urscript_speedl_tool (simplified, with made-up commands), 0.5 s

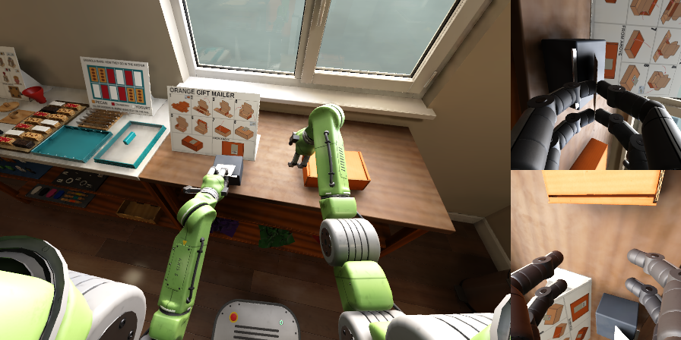R 156 557 532, -14 91 38, -9 37 -92, 69, tips 18 -43 147, 18 42 147, -18 43 147, -18 -43 147. L -126 577 442, 8 47 88, 4 -88 47, 0, tips 18 6 146, 18 -6 146, -18 -7 146, -18 5 146. Base. Head 5 51. Camera 708, 0 78 63, 100 0 0

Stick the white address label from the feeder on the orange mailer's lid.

right: speedl(in_tool([0.000, 0.000, 0.000, 0.00, 0.00, 0.00]), a=5)
right: rq_move(115)
right: set_thumb([0.000, 0.000, 0.000])
right: set_index([0.000, 0.000, 0.000])
right: set_middle([0.000, 0.000, 0.000])
right: set_ring([0.000, 0.000, 0.000])
left: speedl(in_tool([0.001, 0.029, -0.132, 0.00, 0.00, 0.00]), a=5)
left: rq_move(255)
left: set_thumb([0.000, 0.000, 0.000])
left: set_index([0.000, 0.000, 0.000])
left: set_middle([0.000, 0.000, 0.000])
left: set_ring([0.000, 0.000, 0.000])
set_base([0.000, 0.000, 0.000])
set_head([0.00, 0.00])
